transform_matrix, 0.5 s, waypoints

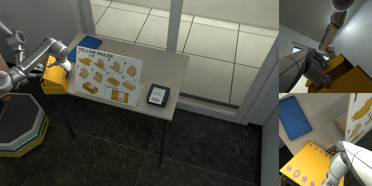R 623 -23 907, -73 7 -68, 68 11 -72, 104, tips 8 -15 130, 25 117 133, 7 118 133, -11 118 128. L 517 -37 896, 98 8 -17, -17 -1 -99, 29, tips 15 -30 135, 24 -75 135, 7 -76 135, -11 -71 131. Base. Camera 1226 -1086 2090, -5 61 -79, 100 7 -1
right matrix: -0.023 0.681 -0.732 0.623 0.992 0.109 0.069 -0.023 0.127 -0.724 -0.678 0.907; gripper: 0.104; thumb: 0.008 -0.015 0.130; index: 0.025 0.117 0.133; middle: 0.007 0.118 0.133; ring: -0.011 0.118 0.128
left matrix: 0.081 -0.166 0.983 0.517 -0.997 -0.014 0.080 -0.037 0.000 -0.986 -0.167 0.896; gripper: 0.029; thumb: 0.015 -0.030 0.135; index: 0.024 -0.075 0.135; middle: 0.007 -0.076 0.135; ring: -0.011 -0.071 0.131
base: 0.000 0.000 0.000

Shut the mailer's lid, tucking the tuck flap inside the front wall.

right matrix: -0.023 0.677 -0.736 0.623 0.992 0.108 0.069 -0.023 0.126 -0.728 -0.674 0.907; middle: 0.006 0.113 0.134
left matrix: 0.073 -0.333 0.940 0.522 -0.997 -0.023 0.070 -0.036 -0.002 -0.943 -0.333 0.894; gripper: 0.023; index: 0.025 -0.071 0.136; middle: 0.007 -0.067 0.135; ring: -0.011 -0.072 0.131
